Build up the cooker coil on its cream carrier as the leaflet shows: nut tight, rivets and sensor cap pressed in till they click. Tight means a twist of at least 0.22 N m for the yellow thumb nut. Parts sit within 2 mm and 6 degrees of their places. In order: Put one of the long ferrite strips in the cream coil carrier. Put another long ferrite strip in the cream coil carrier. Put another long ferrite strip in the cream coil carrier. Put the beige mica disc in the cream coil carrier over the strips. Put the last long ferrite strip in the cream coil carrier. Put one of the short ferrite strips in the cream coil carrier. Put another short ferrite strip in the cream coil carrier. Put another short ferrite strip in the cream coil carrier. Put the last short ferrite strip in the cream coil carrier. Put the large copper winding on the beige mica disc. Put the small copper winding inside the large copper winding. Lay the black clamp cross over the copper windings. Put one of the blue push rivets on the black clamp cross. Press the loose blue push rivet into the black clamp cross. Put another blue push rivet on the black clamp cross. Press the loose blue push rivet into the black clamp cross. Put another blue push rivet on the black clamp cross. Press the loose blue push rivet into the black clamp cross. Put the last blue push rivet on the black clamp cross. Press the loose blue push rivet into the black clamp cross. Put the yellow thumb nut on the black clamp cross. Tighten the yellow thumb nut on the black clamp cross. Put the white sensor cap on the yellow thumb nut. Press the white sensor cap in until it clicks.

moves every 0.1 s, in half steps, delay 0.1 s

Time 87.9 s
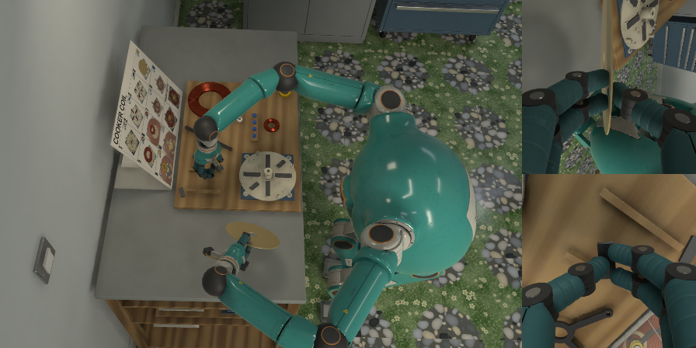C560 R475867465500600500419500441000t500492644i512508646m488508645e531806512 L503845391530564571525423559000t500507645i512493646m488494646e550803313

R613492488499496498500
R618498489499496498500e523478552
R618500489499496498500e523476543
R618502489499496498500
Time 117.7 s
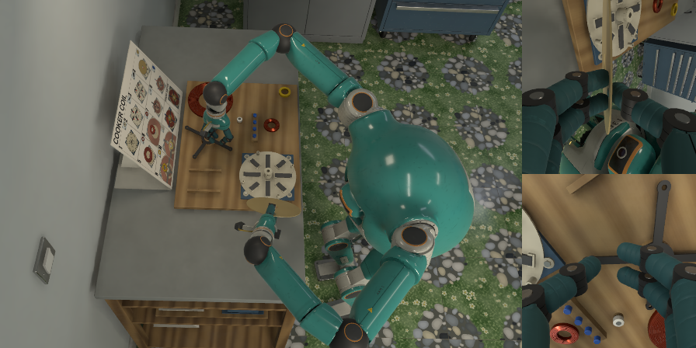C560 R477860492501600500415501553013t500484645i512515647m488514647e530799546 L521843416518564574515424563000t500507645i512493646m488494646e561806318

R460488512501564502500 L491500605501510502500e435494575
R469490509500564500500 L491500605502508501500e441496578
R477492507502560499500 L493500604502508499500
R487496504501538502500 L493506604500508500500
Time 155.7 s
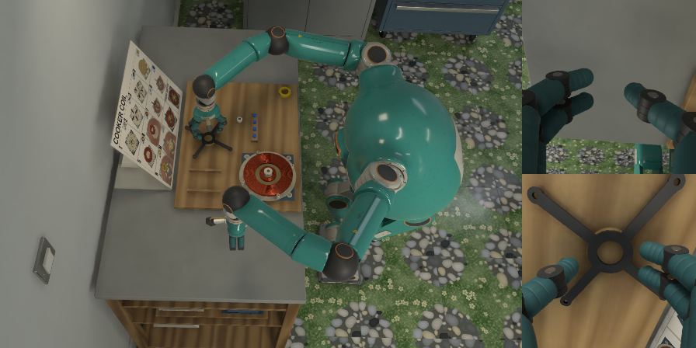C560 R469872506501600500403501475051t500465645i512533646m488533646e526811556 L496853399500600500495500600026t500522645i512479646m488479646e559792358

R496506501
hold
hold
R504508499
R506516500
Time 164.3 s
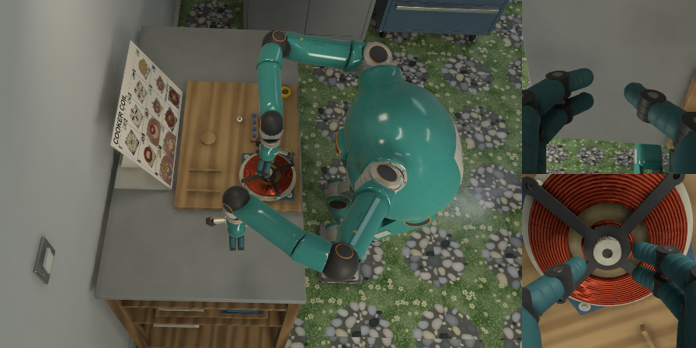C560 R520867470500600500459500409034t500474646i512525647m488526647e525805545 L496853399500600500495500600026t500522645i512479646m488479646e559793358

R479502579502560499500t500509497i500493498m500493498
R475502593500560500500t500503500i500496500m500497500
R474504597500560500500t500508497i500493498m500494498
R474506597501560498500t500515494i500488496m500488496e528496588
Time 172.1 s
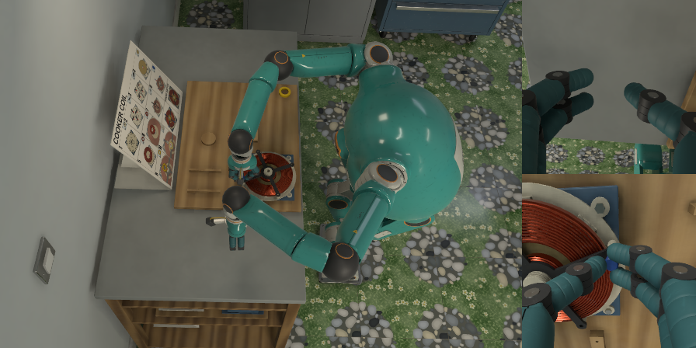C560 R501871462505599510400505501001t500489645i512507647m488508646e527808525 L496853399500600500495500600026t500522645i512479646m488479646e559793358

R500498500
hold
R501500498
R501504498
R501506498
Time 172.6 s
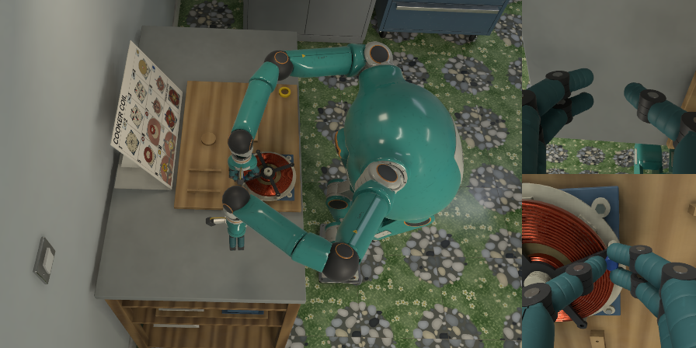C560 R501871461505599510400505501001t500489645i512507647m488508646e527808525 L496853399500600500495500600026t500522645i512479646m488479646e559793358

R502508499
R500508500
R500508500
R500506500
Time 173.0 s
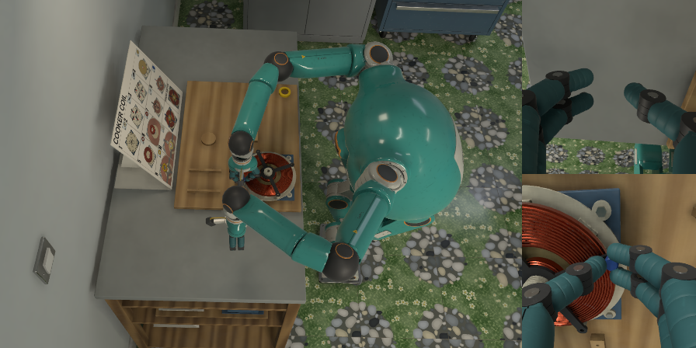C560 R501872461505599510400505501001t500489645i512507647m488508646e527809525 L496853399500600500495500600026t500522645i512479646m488479646e559793358

hold
R500498500
hold
hold
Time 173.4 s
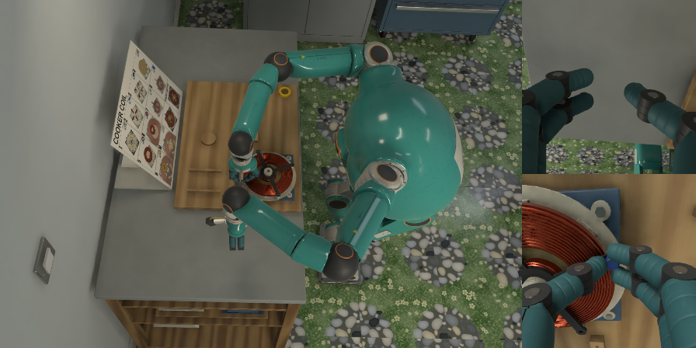C560 R501873461505599510400505501000t500490645i512507647m488509647e526809525 L496853399500600500495500600026t500522645i512479646m488479646e559793358

hold
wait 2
Rt500503499i500497499m500496499
Rt500500499i500502499m500500499
Rt500496501i500506500m500504500
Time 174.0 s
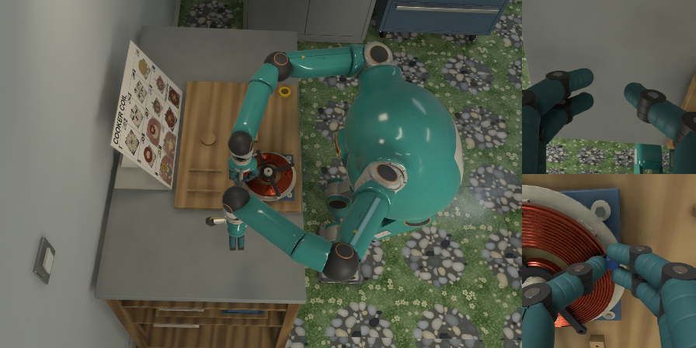C560 R501873461505599510400505501001t500490645i512507647m488509647e526809525 L496853399500600500495500600026t500522645i512479646m488479646e559793358

Rt500495501i500507500m500505500
Rt500494501i500507501m500505500
Rt500497500i500505500m500504499
Ri500502500m500502500
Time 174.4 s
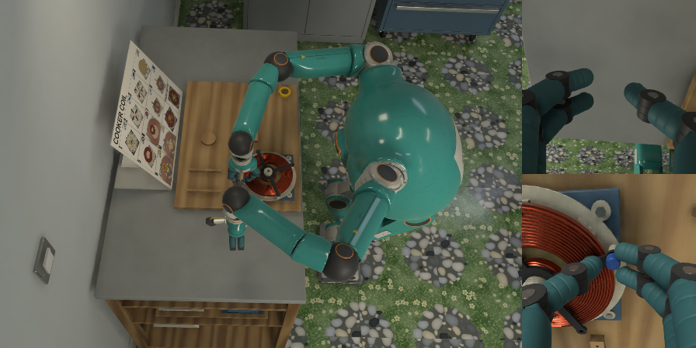C560 R501873461505599510400505501012t500485646i512514647m488514647e526809525 L496853399500600500495500600026t500522645i512479646m488479646e559793358

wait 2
R500498500m500499500
R500492500494500502500
R501484502483498507500
R493482504482498509500
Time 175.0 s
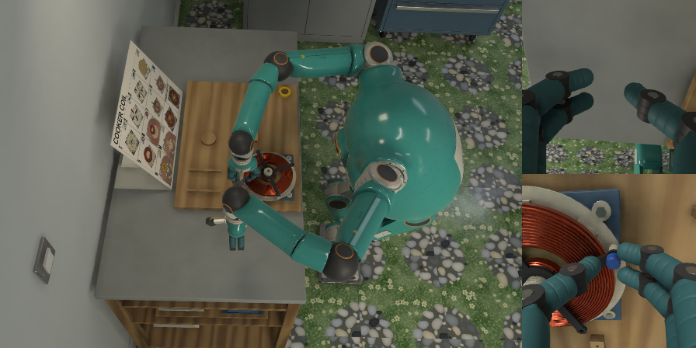C560 R501872461504600508400504501013t500485645i512515647m488515647e526809526 L496853399500600500495500600026t500522645i512479646m488479646e559793358

R474490503
R468500499
R483508499
R496510499
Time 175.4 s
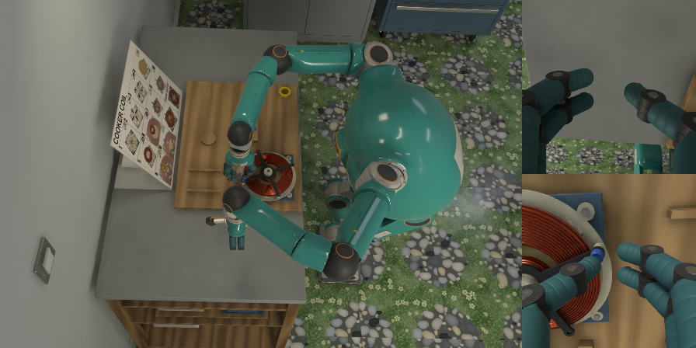C560 R497870462500600500400500500013t500484645i512515647m488515647e526808531 L496853399500600500495500600026t500522645i512479646m488479646e559793358

R501510502
R500510500
R500514500
R500516500t500499501
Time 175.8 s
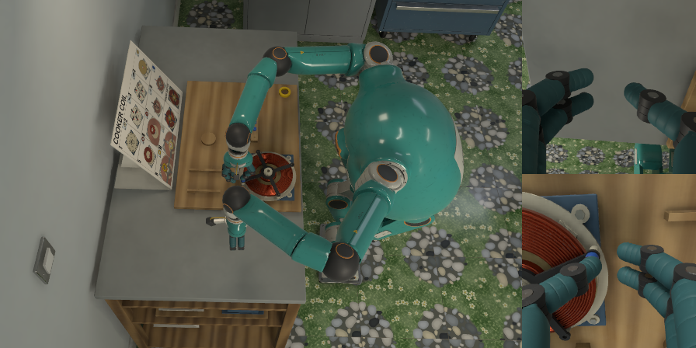C560 R496871461500600500400500500012t500485645i512515647m488514647e526809530 L497853399500600500495500600026t500522645i512479646m488479646e559792358

hold
Rt500498502
hold
Rt500497502
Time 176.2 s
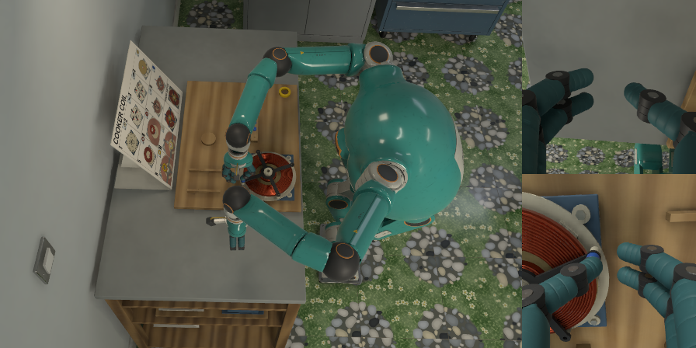C560 R496871461501600500400501500012t500486645i512515647m488515647e526810530 L497853399500600500495500600026t500522645i512479646m488479646e559793358

R498508501t500496502m500501500
R498500501
R498492501t500496502
R500482500t500496502
R504478515t500499500
R512484542t500501499
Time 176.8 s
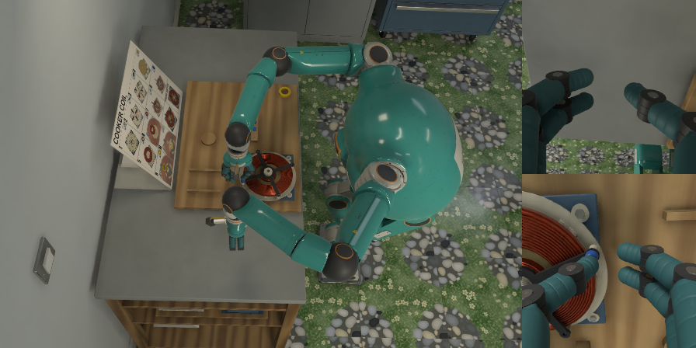C560 R496869462500600500400500500016t500482647i512515647m488515647e526808530 L496853399500600500495500600026t500522645i512479646m488479646e559793358

R519490572t500502499e498480580
R523494593t500502499
R526498605
R530502608499502498500
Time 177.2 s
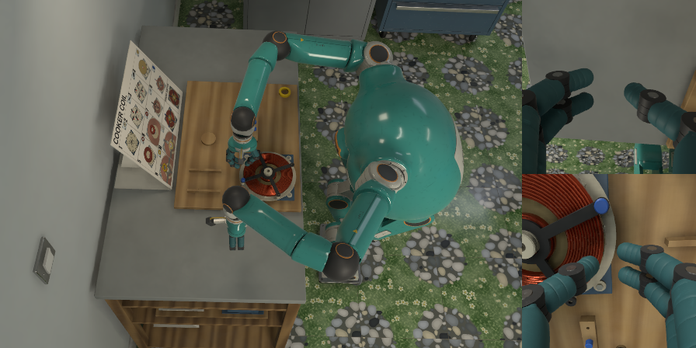C560 R500866476499600500400499500015t500483646i512515647m488515647e526805547 L496853399500600500495500600026t500522645i512479646m488479646e559792358

R528500609
R528502609e532494603
R528506604e538494595
R526508595e542498588
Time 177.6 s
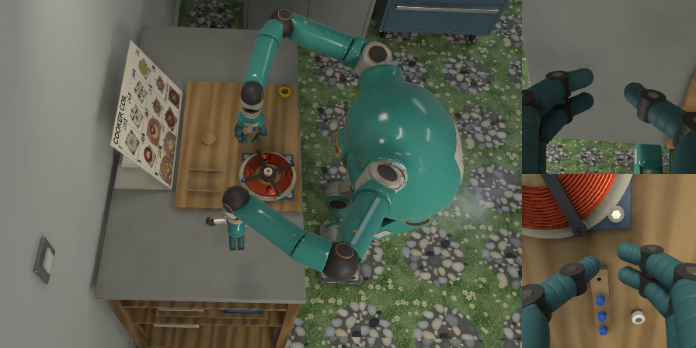C560 R506867500499600499400499501014t500484646i512515647m488515647e531804571 L496853399500600500495500600026t500522645i512479646m488479646e559793358

R518516574
R512534542
R505528517
R502514506
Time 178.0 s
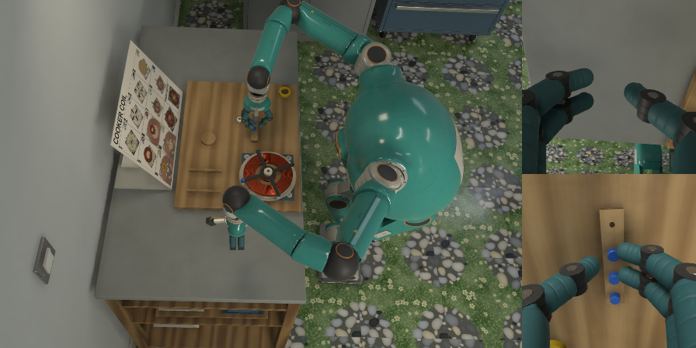C560 R511871516500600499400500501014t500484646i512515647m488515647e539806586 L497853399500600500495500600026t500522645i512479646m488479646e559793358

hold
hold
R496506501
R494514500
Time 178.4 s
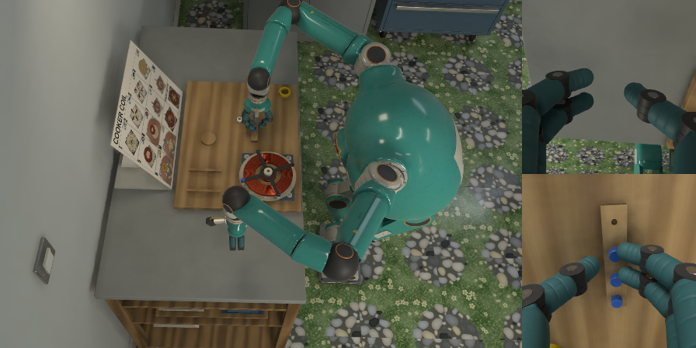C560 R511873517500600500400500501014t500484646i512515647m488515647e539806586 L497853399500600500495500600026t500522645i512479646m488479646e559793358

R496520499
R500522500
R500514500
hold
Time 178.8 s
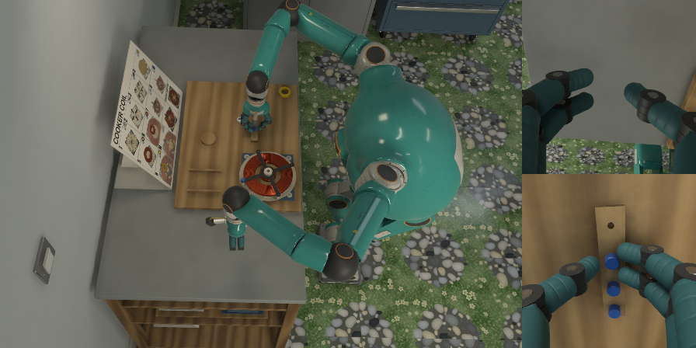C560 R510877517500600500400500501014t500484646i512515647m488515647e538809586 L496853399500600500495500600026t500522645i512479646m488479646e559793358

hold
Rt500504500i500496500m500495500
Rt500505500i500495500
Rt500505500i500495500m500495500
Rt500505500i500495500m500494500
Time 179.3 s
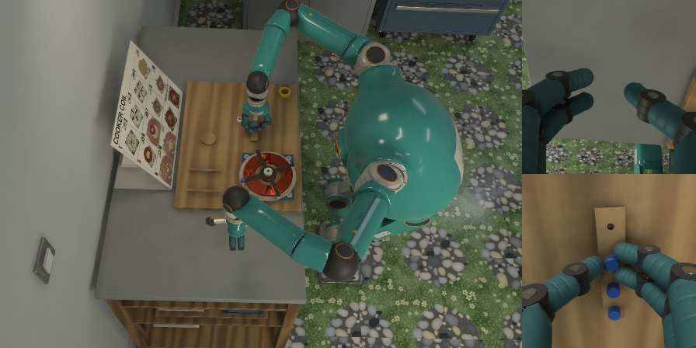C560 R510877517500600500400500501006t500488646i512511647m488511647e538809586 L496853399500600500495500600026t500522645i512479646m488479646e559793358

Rt500505500i500495500m500494500
Rt500500499i500499500m500497500
Rt500504498i500497498m500498498
Rt500507496i500495497m500495497
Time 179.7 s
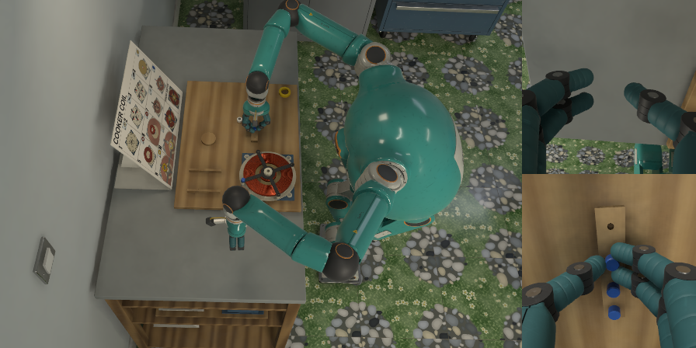C560 R510877517500600500400500501004t500488646i512510647m488509648e538809586 L496853399500600500495500600026t500522645i512479646m488479646e559793358

Rt500508497
hold
hold
hold
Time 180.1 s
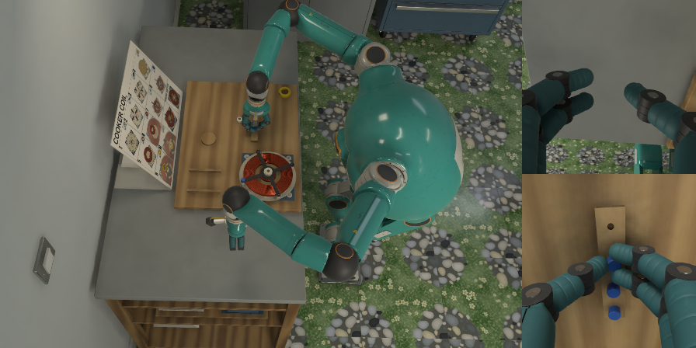C560 R510877517500600500400500501001t500491645i512508646m488509646e538809586 L496853399500600500495500600026t500522645i512479646m488479646e559793358

R500494500
R500486500t500504498i500497499
R500480500t500503499m500497499
R499478496
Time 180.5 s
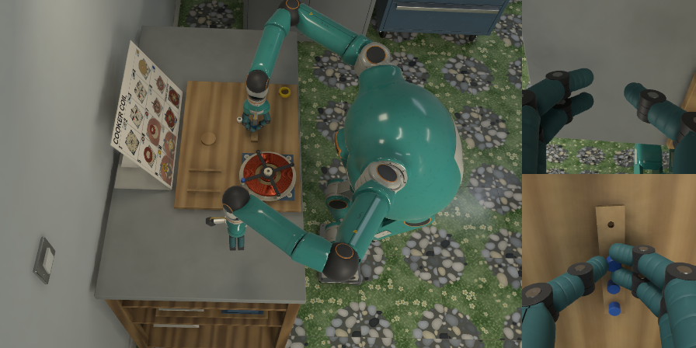C560 R510875517500600500400500501001t500491645i512508646m488509647e538808586 L496853399500600500495500600026t500522645i512479646m488479646e559793358

R502468485
R505460467
R507468440e475480449
R511482418e467484430
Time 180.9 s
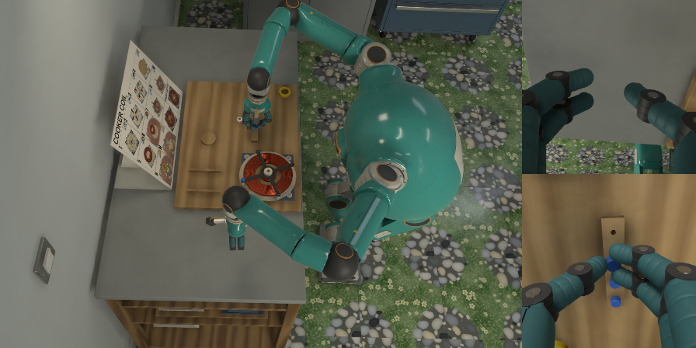C560 R511868511500600499400500501001t500490645i512508646m488509647e537805583 L496853399500600500495500600026t500522645i512479646m488479646e559793358

R514494413
R510500422
R510516447
R504518472
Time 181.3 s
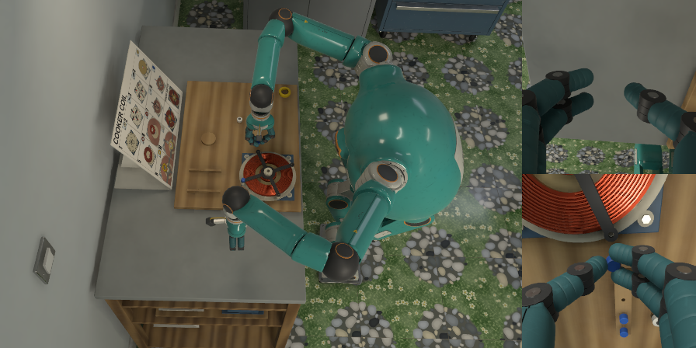C560 R513867493500600500400500501001t500490645i512508646m488509647e530804568 L496853399500600500495500600026t500522645i512479646m488479646e559792358

R501514489
hold
hold
hold
R500502500501500504500
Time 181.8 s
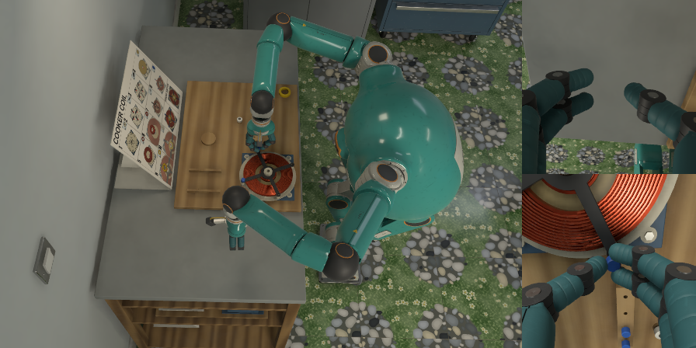C560 R514870491500600500400500501001t500490645i512508646m488509647e529805565 L496853399500600500495500600026t500522645i512479646m488479646e559792358

R500504500505500509500
R499506498505500509500
R502508499
R502508499
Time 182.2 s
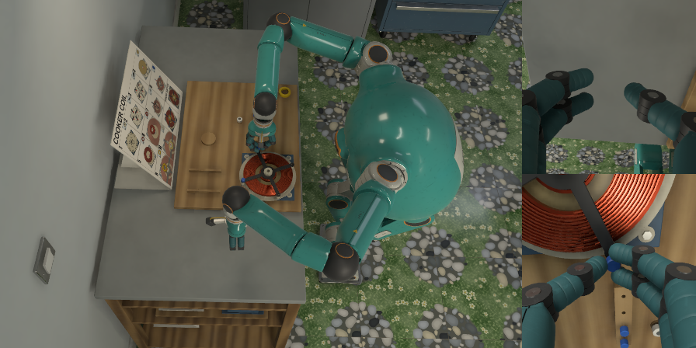C560 R513870491495600502400495501001t500490645i512508646m488509647e529805564 L496853399500600500495500600026t500522645i512479646m488479646e559792358

R500508500
R500510500
R500510500
R500506500
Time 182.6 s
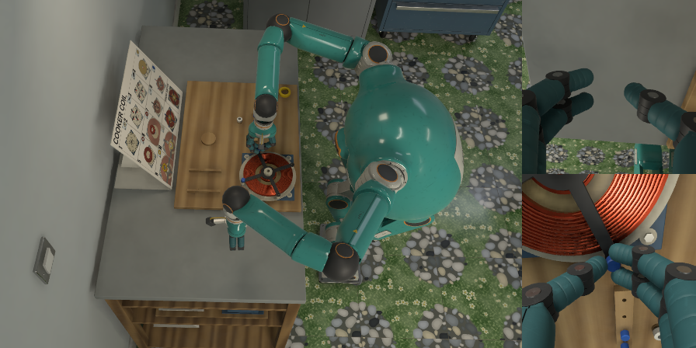C560 R513873491495600502400495501001t500490645i512508646m488509647e528806564 L496853399500600500495500600026t500522645i512479646m488479646e559792358

hold
hold
R500500500t500504498
Rt500502499i500499500m500499499
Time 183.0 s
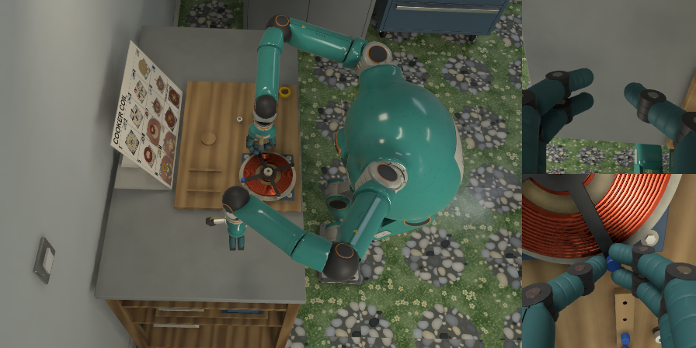C560 R513873491495600502400495501001t500490645i512508646m488509647e528806564 L496853399500600500495500600026t500522645i512479646m488479646e559792358

Rt500498500i500503501m500502500
Rt500495501i500506501m500505500
Rt500494500i500506500m500505500
Ri500506500m500505500
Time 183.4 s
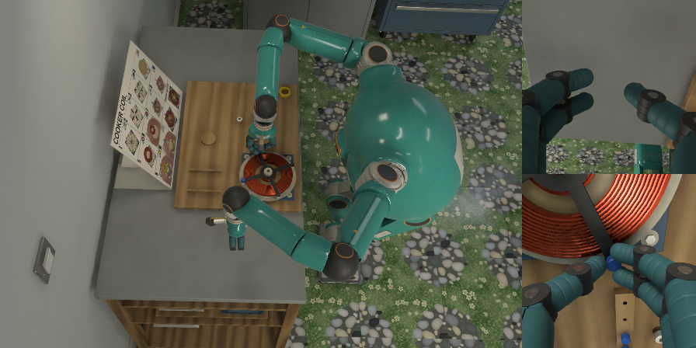C560 R513873491495600502400495501005t500488645i512510647m488511647e528806564 L496853399500600500495500600026t500522645i512479646m488479646e559792358

Rt500498500
Ri500501500m500501500
hold
R500498500i500499500
R500496500
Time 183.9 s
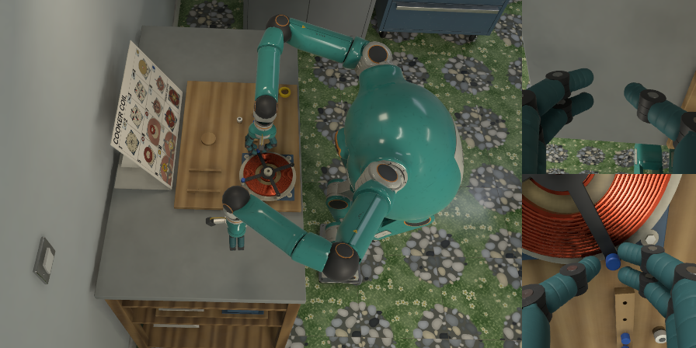C560 R513873491495600502400495501014t500484646i512515647m488515647e528806564 L496853399500600500495500600026t500522645i512479646m488479646e559792358

R498486501498500494500
R496478499495500491500
R479484500496500493500
R465496500
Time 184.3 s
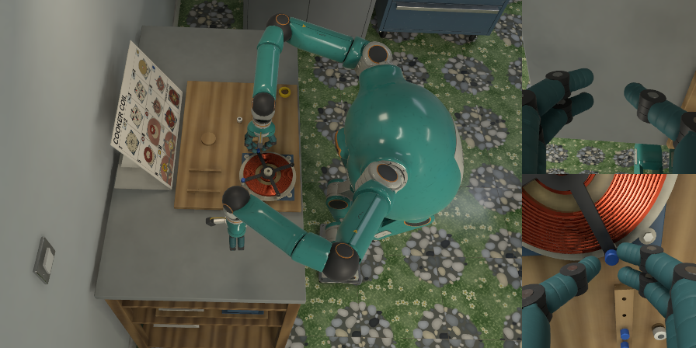C560 R513870491499600500400499501013t500484646i512515647m488515647e529806564 L496853399500600500495500600026t500522645i512479646m488479646e559792358

R474504497e498498492
R491508498
R500510500
R500510500
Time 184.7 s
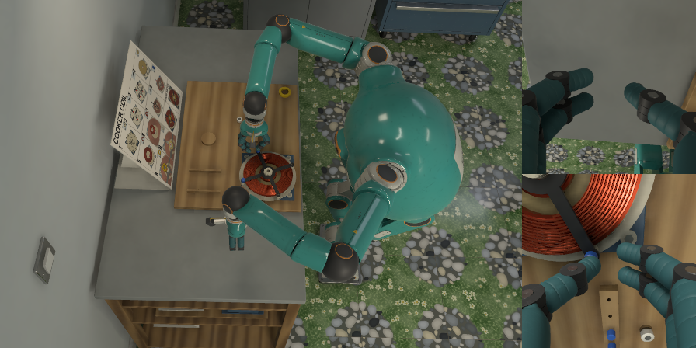C560 R508871491500600500400500501013t500484646i512515647m488515647e528806563 L496853399500600500495500600026t500522645i512479646m488479646e559793358

R500514500
R500516500
R498516501
Rt500498501
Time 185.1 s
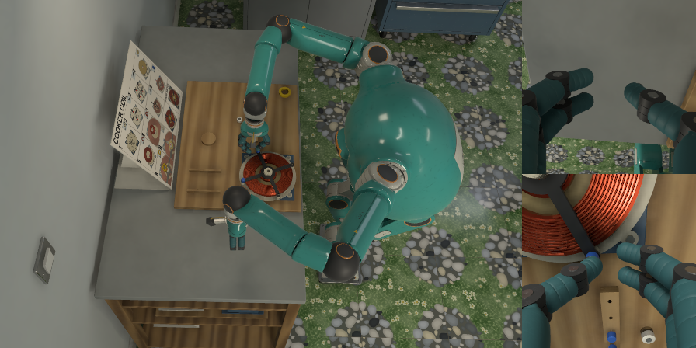C560 R508871491500600500400500501012t500486645i512515647m488515647e528806563 L497853399500600500495500600026t500522645i512479646m488479646e559793358

hold
hold
R498506501t500497502
R498496501
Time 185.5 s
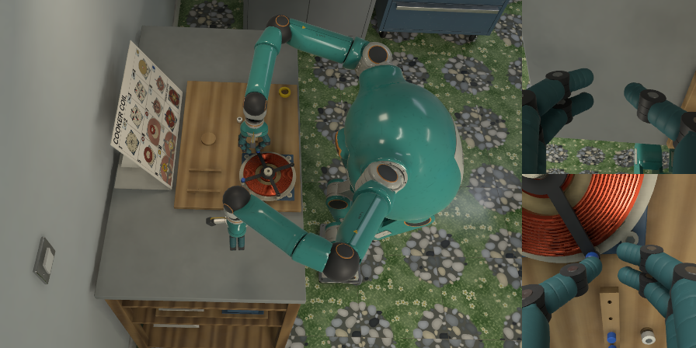C560 R508871491500600500400500501012t500485644i512515647m488515647e528806563 L497853399500600500495500600026t500522645i512479646m488479646e559793358

R500488500t500497502
R502480506
R503480530t500501499
R503486560
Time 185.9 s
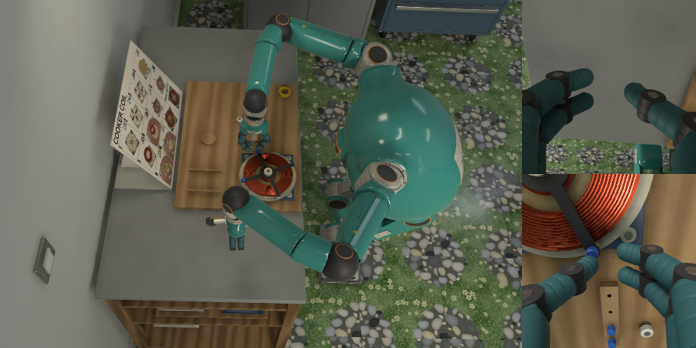C560 R508868493500600500400500501015t500483646i512515647m488515647e529804566 L497853399500600500495500600026t500522645i512479646m488479646e559793358

R503494589
R506500607e543494591
R506506607e549496588
R507514594e547502576
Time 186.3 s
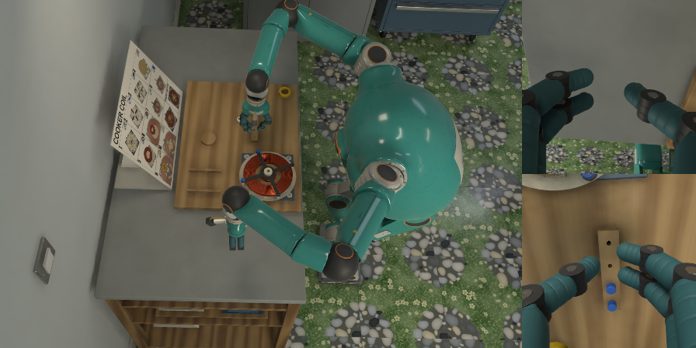C560 R509867512499600500400499501014t500484645i512515647m488515647e535804580 L496853399500600500495500600026t500522645i512479646m488479646e559793358

R504528563
R503534530
R501524510
hold
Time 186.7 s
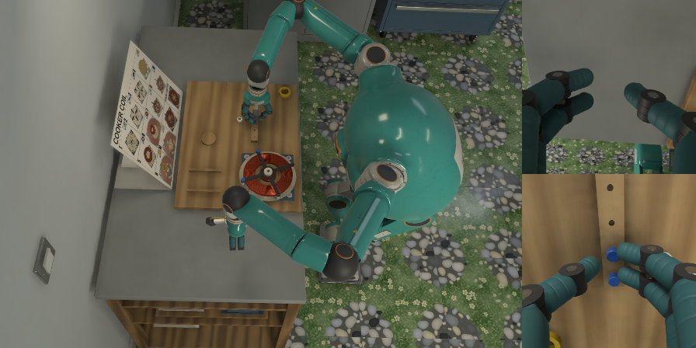C560 R510873524500600500400500501014t500484645i512515647m488515647e543806592 L496853399500600500495500600026t500522645i512479646m488479646e559793358

hold
R500500500
hold
R498506501
R498512501
R500516500
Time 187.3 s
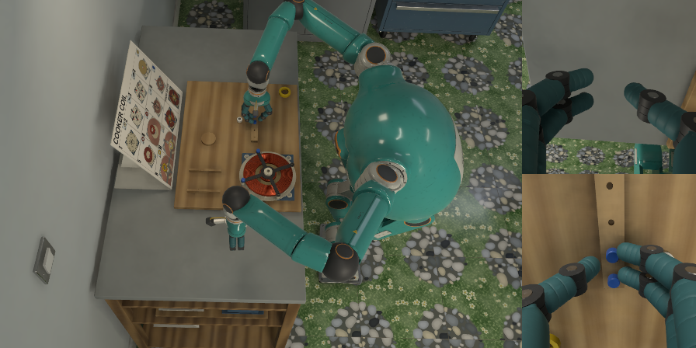C560 R510874524500600500400500501014t500484645i512515647m488515647e543806592 L496853399500600500495500600026t500522645i512479646m488479646e559793358

R499518498
R500514500
hold
hold
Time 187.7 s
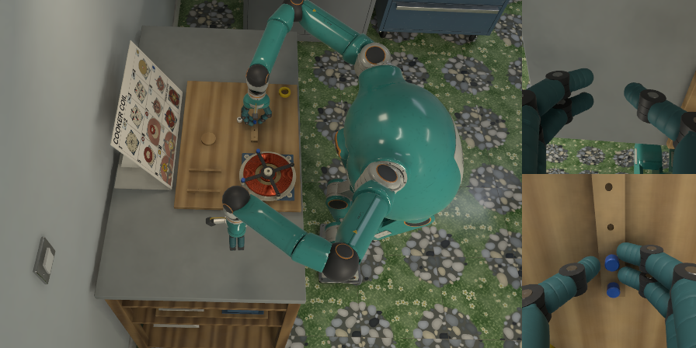C560 R510877524500600500400500501014t500484645i512515647m488515647e542808591 L496853399500600500495500600026t500522645i512479646m488479646e559793358

hold
Rt500505500i500495500m500495500
hold
Ri500495500m500495500
Rt500505500i500495500m500495500
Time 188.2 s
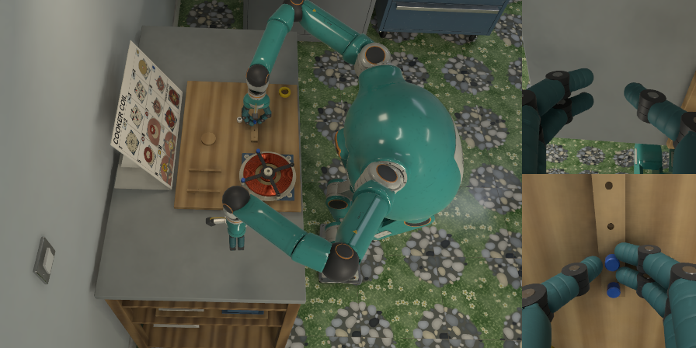C560 R510877524500600500400500501006t500488645i512511647m488511647e542808592 L496853399500600500495500600026t500522645i512479646m488479646e559793358

Rt500500501i500495500m500495500
Rt500501500i500499500m500499500
Rt500504498i500497498m500497498
Rt500508496i500496497m500496497
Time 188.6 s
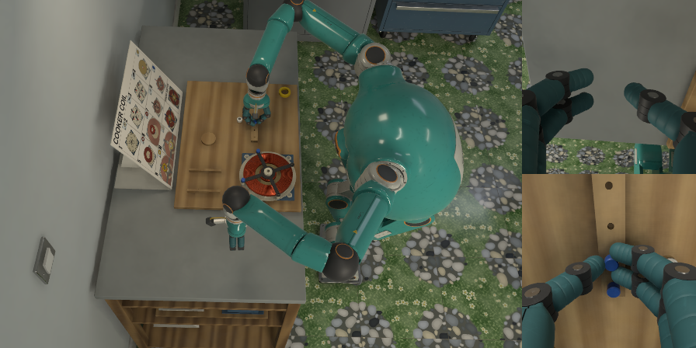C560 R510877524500600500400500501004t500488646i512509647m488509647e542808592 L496853399500600500495500600026t500522645i512479646m488479646e559793358

hold
Rt500507497i500495498m500495498
hold
hold
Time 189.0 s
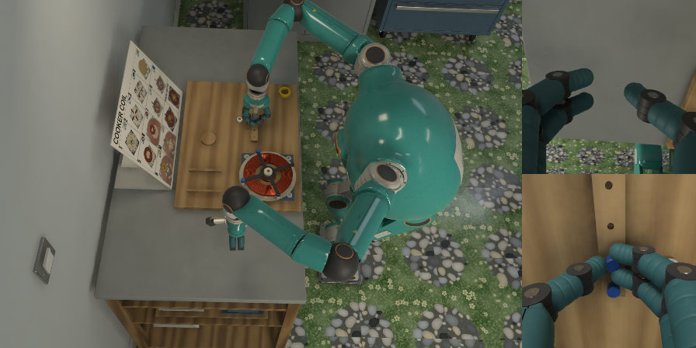C560 R510877524500600500400500501002t500490645i512509646m488509646e542808592 L496853399500600500495500600026t500522645i512479646m488479646e559793358

R499492498
R499486498
R500482500
R501478498
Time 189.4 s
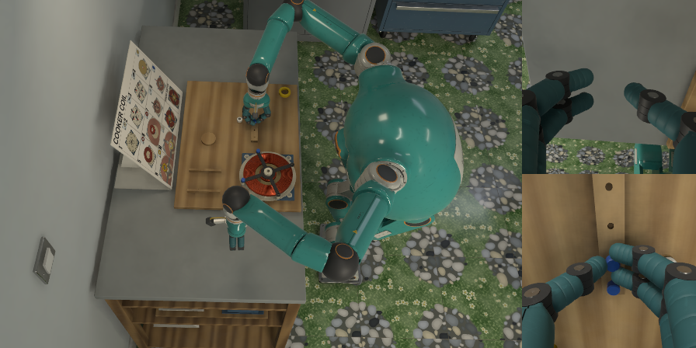C560 R510876524500600500400500501002t500490645i512508646m488509646e542808591 L496853399500600500495500600026t500522645i512479646m488479646e559793358

R506462477
R511450453
R520460419e467474443
R529476392e455478417
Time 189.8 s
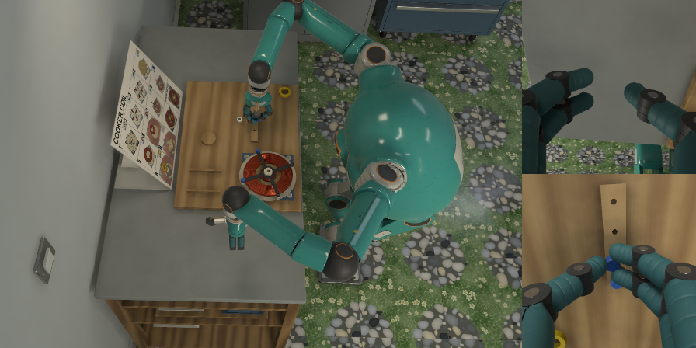C560 R511868519500600500400500501002t500490645i512508646m488509646e541804588 L496853399500600500495500600026t500522645i512479646m488479646e559793358

R532488382
R534496380499500498500
R534500380
R531498378
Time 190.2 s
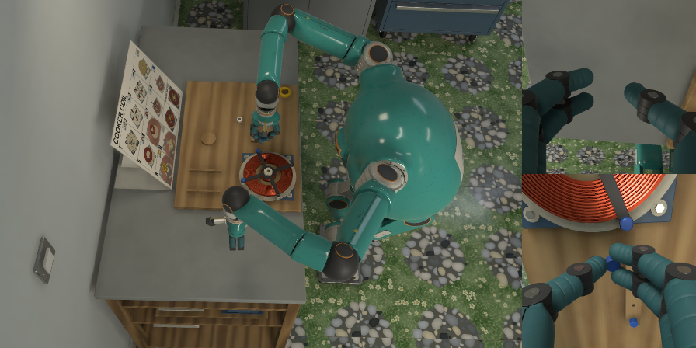C560 R518865494500600500400500501002t500490645i512508646m488509646e530801568 L496853399500600500495500600026t500522645i512479646m488479646e559792358

R532500380e483494386
R534502380e493494383
R531506385e501500389
R528508396
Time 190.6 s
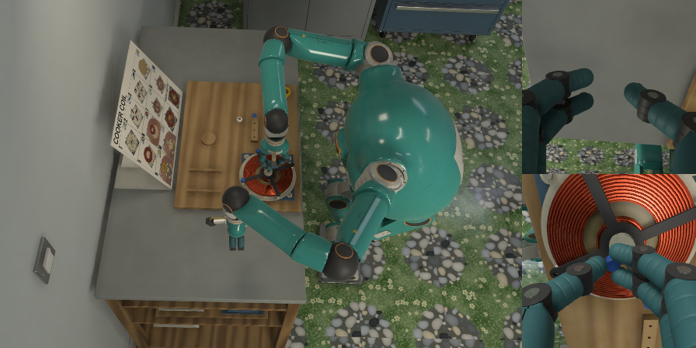C560 R525865467500600500400500501002t500490645i512508646m488509646e526801541 L497853399500600500495500600026t500522645i512479646m488479646e559792358

R520522427
R511528459
R504522484
hold
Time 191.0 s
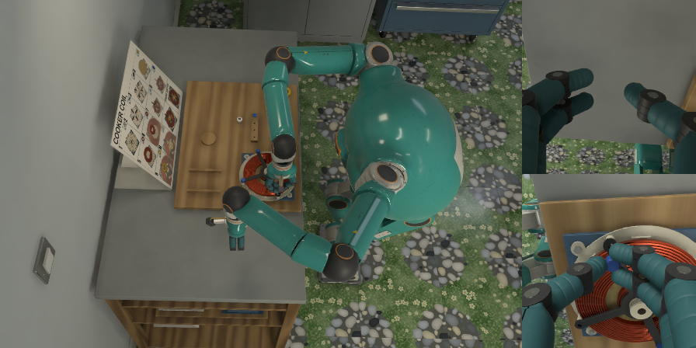C560 R530869450500600500400500501002t500490645i512508646m488509646e527804525 L497853399500600500495500600026t500522645i512479646m488479646e559793358

hold
hold
R500502500501500504500
R502504499502500508500
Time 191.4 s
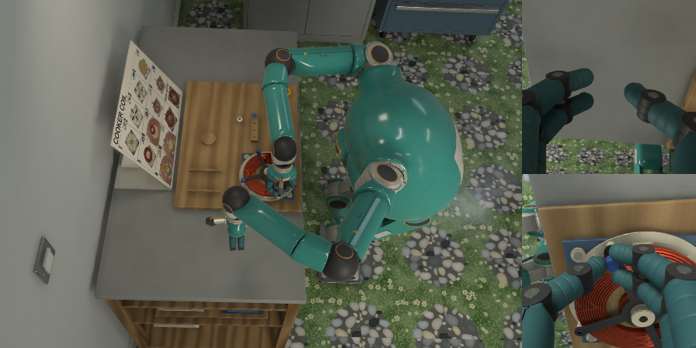C560 R530870449500600500400500501002t500490645i512508646m488509646e527804524 L496853399500600500495500600026t500522645i512479646m488479646e559793358

R504506499502500508500
R502508499
R500508500
R498508501
